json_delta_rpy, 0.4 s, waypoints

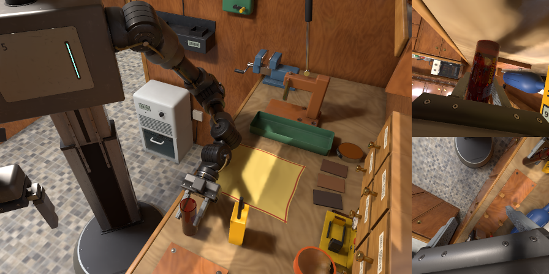R 526 -38 370, 0 0 -100, 0 100 0, 110. L 420 271 73, 66 -65 -37, 70 71 0, 46. Camera 844 186 785, -70 23 -68, 32 95 -1

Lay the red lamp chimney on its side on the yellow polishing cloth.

{"right": {"position": {"x": 0.1, "y": 0.2, "z": 0.0}, "rotation": {"roll": 0.0, "pitch": 0.0, "yaw": -0.1}}, "left": {"position": {"x": -18.0, "y": -17.2, "z": 64.5}, "grip": 0.36}}
